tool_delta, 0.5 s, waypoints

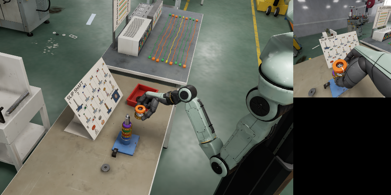R 45 912 918, -55 77 -32, -50 0 86, 31, tips 19 21 148, 19 88 150, 8 54 76, -14 51 68. Base. Camera 1967, 5 66 75, 100 -8 0

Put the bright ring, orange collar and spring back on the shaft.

R542535525501500499485t503522496i503478495m500499501r500499501 B500500500
